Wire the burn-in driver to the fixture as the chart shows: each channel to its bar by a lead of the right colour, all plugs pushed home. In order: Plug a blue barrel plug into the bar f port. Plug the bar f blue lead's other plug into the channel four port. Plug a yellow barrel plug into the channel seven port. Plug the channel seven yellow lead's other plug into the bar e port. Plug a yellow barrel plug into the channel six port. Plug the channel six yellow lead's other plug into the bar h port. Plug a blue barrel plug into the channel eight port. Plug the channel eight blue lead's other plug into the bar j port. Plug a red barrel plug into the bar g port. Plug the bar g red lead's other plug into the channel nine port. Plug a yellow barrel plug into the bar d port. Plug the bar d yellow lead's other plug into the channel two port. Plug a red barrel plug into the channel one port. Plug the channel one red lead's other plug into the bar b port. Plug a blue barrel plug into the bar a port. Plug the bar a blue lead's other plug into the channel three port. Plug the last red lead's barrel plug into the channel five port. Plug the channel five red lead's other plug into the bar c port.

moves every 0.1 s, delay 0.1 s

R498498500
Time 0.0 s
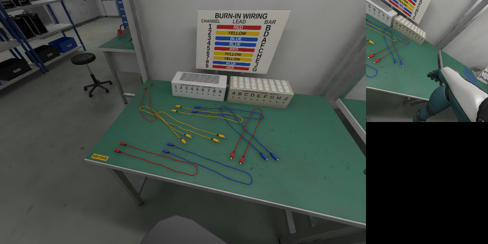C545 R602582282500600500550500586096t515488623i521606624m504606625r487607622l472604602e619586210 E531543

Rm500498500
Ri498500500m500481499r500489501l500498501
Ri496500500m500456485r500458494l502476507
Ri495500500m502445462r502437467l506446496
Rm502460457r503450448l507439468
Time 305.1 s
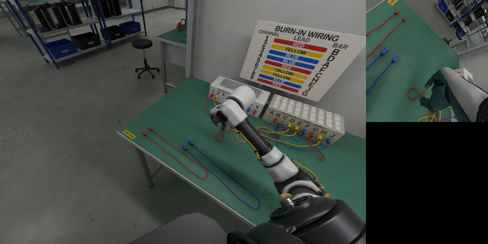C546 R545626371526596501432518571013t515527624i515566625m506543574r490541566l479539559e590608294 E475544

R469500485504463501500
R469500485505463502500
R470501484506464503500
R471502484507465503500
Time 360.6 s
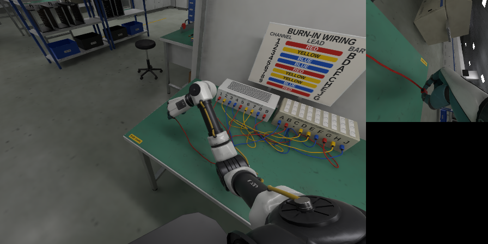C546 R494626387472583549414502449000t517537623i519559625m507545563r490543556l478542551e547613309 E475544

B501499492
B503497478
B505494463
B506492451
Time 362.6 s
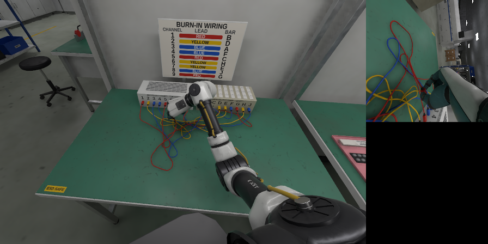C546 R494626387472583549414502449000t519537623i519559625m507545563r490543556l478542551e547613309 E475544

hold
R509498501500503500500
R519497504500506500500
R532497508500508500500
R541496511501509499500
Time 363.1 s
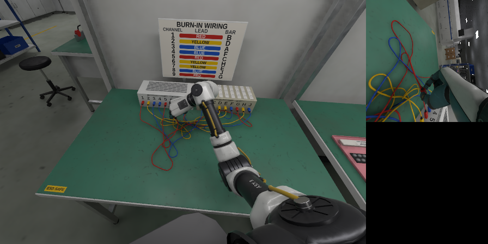C546 R499626389475583550412501453000t519537623i519559625m507545563r490543556l478542551e554613309 E475544

R549497514501510497500
R554496516502512496500t501520492i501479490
R556498516502513496500
R555498516502513497500
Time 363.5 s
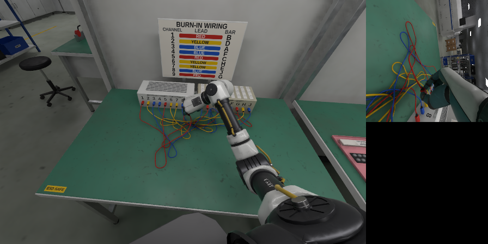C546 R519625395486583554406506467000t518537623i518559625m507545563r490543556l478542551e570608309 E475544

R554501517501514498500
R553503519502515499500
R547511522502516501500
R538516523503516503500
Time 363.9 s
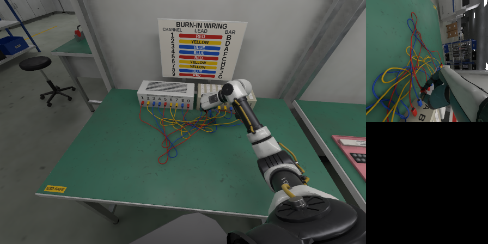C546 R540627403498582557401508486000t518537623i518559624m507545563r490543556l478542551e583602307 E475544

R524521522503514505500
R513521519503512505500
R503517513502508504500
R500511508502505502500
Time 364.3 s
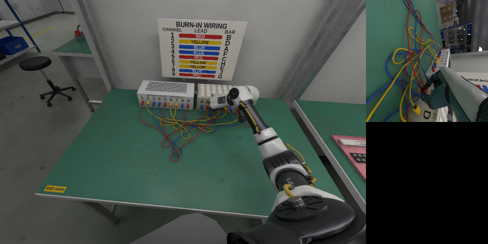C546 R549635412504580559400502504000t518537623i518559624m507545563r490543556l478542551e581603307 E475544

R499505503
R499501500501501500500
hold
hold
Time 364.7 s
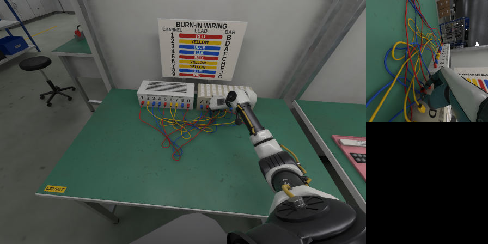C546 R549638414505580560400500507000t518537623i518559624m507545563r490543556l478542551e580604307 E475544

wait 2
R500497501500499500500
R501496503500497501500
R501496504
R501497504
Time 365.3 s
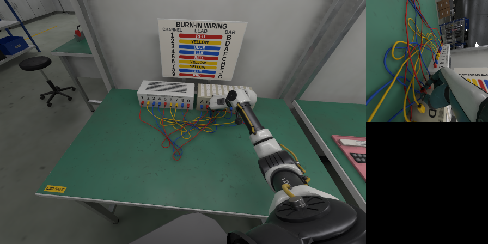C546 R550637415502580560400499505000t518537623i518559624m507545563r490543556l478542551e579603309 E475544

R500498503
R499498503
R499498502
R500498502
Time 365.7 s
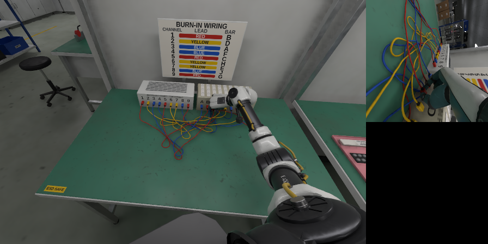C546 R550637417502580560400499505000t518537623i518559624m507545563r490543556l478542551e577603310 E475544

R500498502
R500498502
R500498502
hold
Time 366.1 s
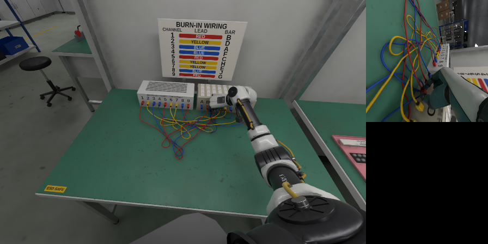C546 R550638418502580560400499504000t518537623i518559624m507545563r490543556l478542551e577602311 E475544

hold
hold
hold
R501498502500497500500t502528486i503472485
R501498503500494500500t503530485i504471484
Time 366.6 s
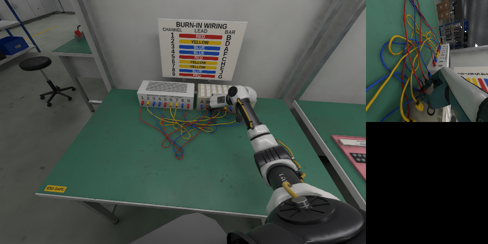C546 R550637418502580560400499504000t519537623i518558624m507545563r490543556l478542551e576602312 E475544

R502498504500493499500t503531485i505469484
R502498505501494499500
R502498505501496500500
R502498506t500530485i507469483
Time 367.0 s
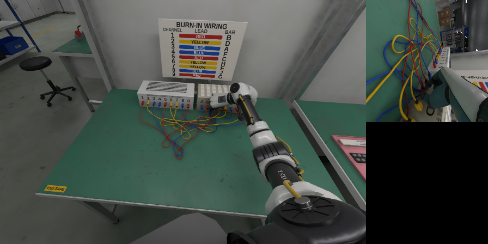C546 R550637419497580560400500495000t521538623i516559624m507545563r490543556l478542551e575599315 E475544

R502498506
R501499506t498529486
R501499506
Rt496528486
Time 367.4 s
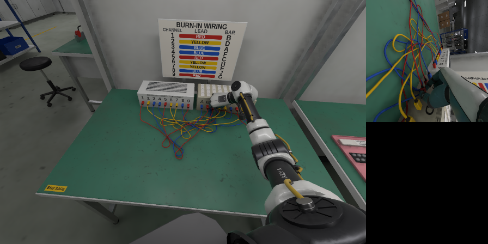C546 R550637420496580560400499494000t522539623i516559624m507545563r490543556l478542551e574599317 E475544

R501499502500504499500
R500499499500507499500
R499499498501508499500t496528486i507468482
R499499497501507500500
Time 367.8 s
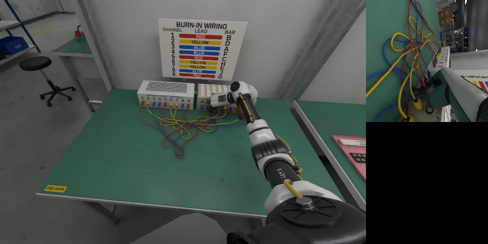C546 R550637419499580560400500499000t521538623i516559624m507545563r490543556l478542551e575601314 E475544

hold
R500498498500502500500t497529485
hold
hold
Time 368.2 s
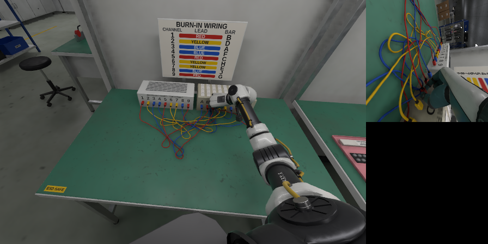C546 R550638419502580560400500504000t518538623i516559624m507545563r490543556l478542551e576602312 E475544

hold
Rt499523490i505475488
Rt499508497i501491497
Rt500499500i500501500
Rt500497500i500503500
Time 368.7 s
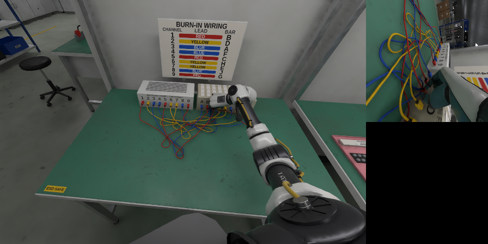C546 R550638419502580560400500504001t518537623i516560625m507545563r490543556l478542551e576602312 E475544

hold
hold
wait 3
R499498498t500497500m500500502r500499501l500499501
Rt499496501m500501504r500499504
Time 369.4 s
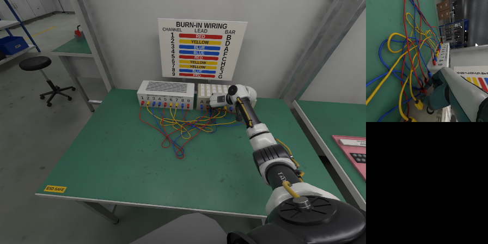C546 R550637419502580560400500504005t518534623i516562624m507545563r490542556l478542551e576602312 E475544

Rt498496501i499501501m500499505l501498505
Rm500498508r500499507l501499503
Rt498498500m500498505
Rm500499503r500499503l500500502
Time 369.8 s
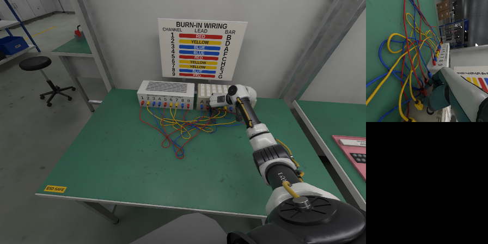C546 R550637419502580560400500504008t516531624i515564626m507543571r491541563l479540555e576602312 E475544

Rt499498500m500500501
hold
R500498498l500500502
Rt500498501
hold
R500497498t500498501
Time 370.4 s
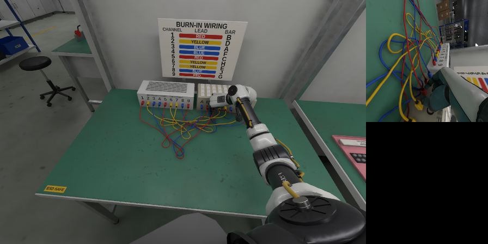C546 R550637419502580560400500504008t515530624i515564626m507543572r491540564l478540558e576602312 E475544

hold
hold
Rt501498500
R500496497500499499500t501495500i500503500m500500501r500500501
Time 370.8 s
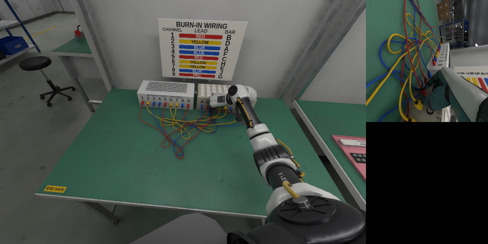C546 R550637418502580560400500504009t515530625i515564626m507543572r491540564l478540558e576602312 E475544

R499491494500497498500t501494500m499500502l500500501
R499483489499495497500r500500502
R499476484498493496500
R498469476498492495500t499500500l501499501
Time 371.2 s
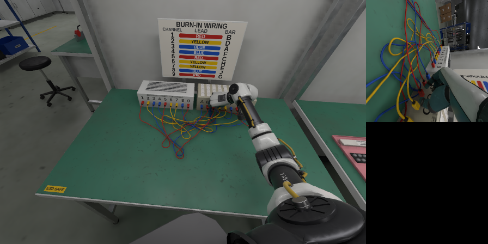C546 R550632415502581559400503498015t516525624i515566626m506543574r491540566l478540559e579601311 E475544

R497463466497493494500t500502500
R495461459497497494500t500491500i500512500
R494462454496502495500t500487500i500516500
R493467455497506496500
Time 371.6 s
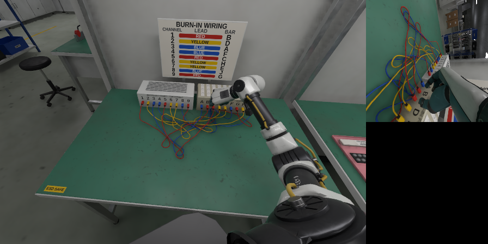C546 R549619401506582557401511494027t515518625i515576626m506543574r491540566l479539560e592596305 E475544

R493472458497508497500
R494479467498509499500
R496486477499509502500t500499500
R497493488499506502500
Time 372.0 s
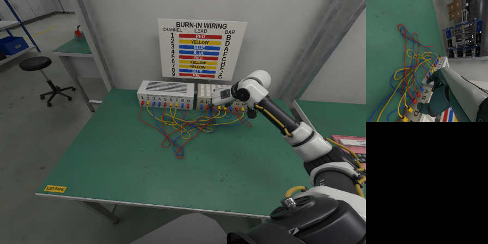C546 R547610388514583553401513505035t515512624i515582626m506543574r491540566l479539560e607583299 E475544

R498497495
R498498499500501501500
hold
hold
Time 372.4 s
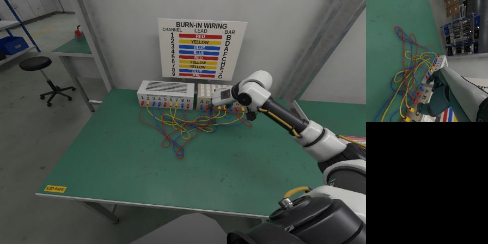C546 R547610386514584553401512508036t515512624i515582626m506543574r491540566l479539560e609580298 E475544

hold
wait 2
R498499500
hold
R498499500
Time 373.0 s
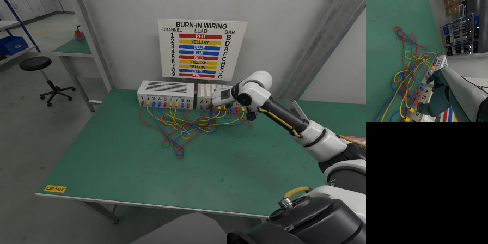C546 R547610387514584553401511508036t515512624i515582626m506543574r491540566l479539560e608581298 E475544

hold
hold
hold
hold
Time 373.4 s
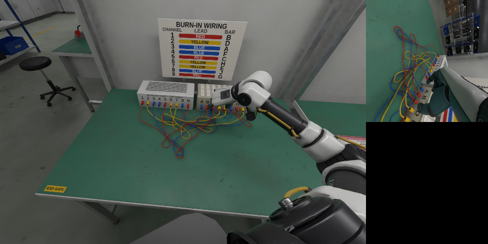C546 R547610387514584553401512508036t515512624i515582626m506543574r491540566l479539560e608582298 E475544

hold
hold
hold
hold
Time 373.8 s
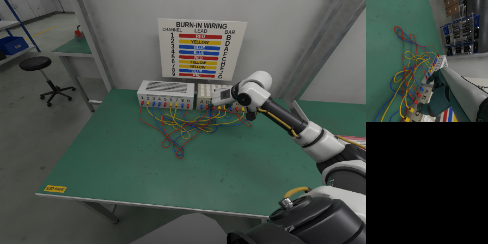C546 R547610387514584553401512508036t515512624i515582626m506543574r491540566l479539560e608582298 E475544

hold
hold
hold
hold
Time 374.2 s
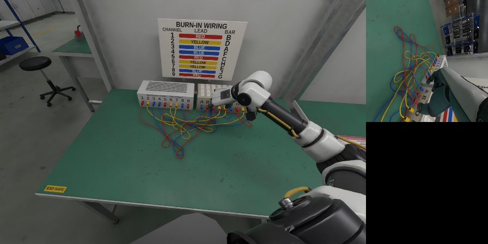C546 R547610387514584553401512508036t515512624i515582626m506543574r491540566l479539560e608582298 E475544

done
